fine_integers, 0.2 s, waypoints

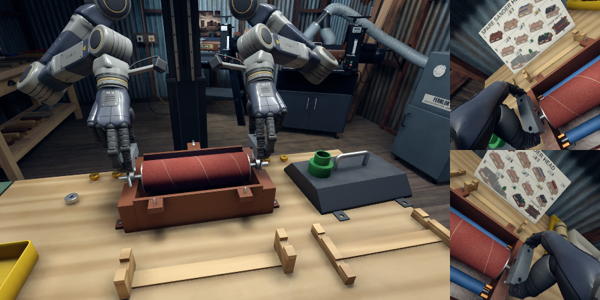R 455 -153 140, 0 0 -100, 100 -1 0, 79, tips 15 0 125, 24 93 125, 6 94 125, -10 43 56, -22 41 51. L 455 145 141, 0 0 -100, -100 1 0, 80, tips 15 -2 124, 23 -98 127, 6 -95 125, -10 -43 56, -22 -42 51. Base. Camera 936 -27 397, -86 16 -48, 19 98 0
45479,-15281,14008,22287,22122,-9,7871,1491,-22,12465,2369,9338,12520,617,9361,12523,-983,4314,5565,-2173,4148,5068,45480,14511,14138,-22111,22267,28,7959,1533,-193,12431,2340,-9767,12669,645,-9537,12529,-1004,-4259,5574,-2195,-4155,5069,0,0,0

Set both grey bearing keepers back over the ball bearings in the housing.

45450,-15316,13109,22136,22342,-108,6409,1625,2149,12486,2290,8228,12572,612,8445,12499,-995,4341,5545,-2067,3973,5221,45334,14511,13165,-22228,22314,-85,6492,1534,-2392,12348,2333,-9192,12787,621,-8021,12422,-1015,-4280,5543,-2145,-4115,5095,59,1,1
